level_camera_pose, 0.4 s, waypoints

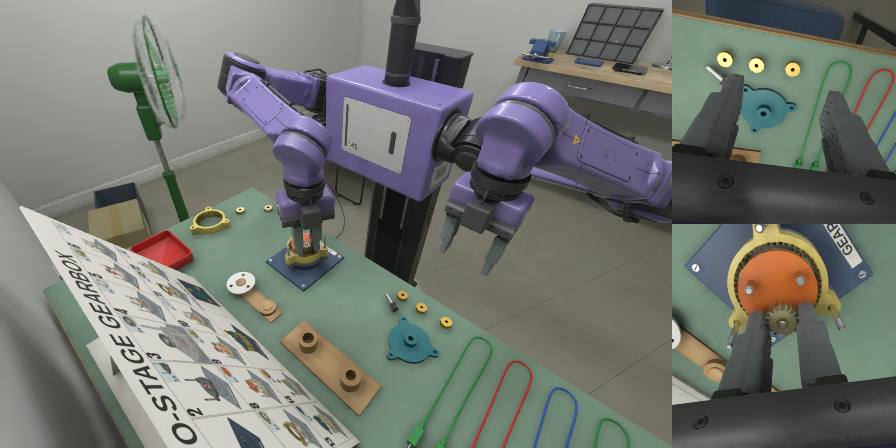R -44 431 450, 0 100 0, 95 0 32, 23. L 218 349 353, 0 100 0, 75 0 -66, 60. Camera 501, 2 64 77, 100 -3 0
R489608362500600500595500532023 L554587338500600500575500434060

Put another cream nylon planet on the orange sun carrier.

R489607363500600500595500532038
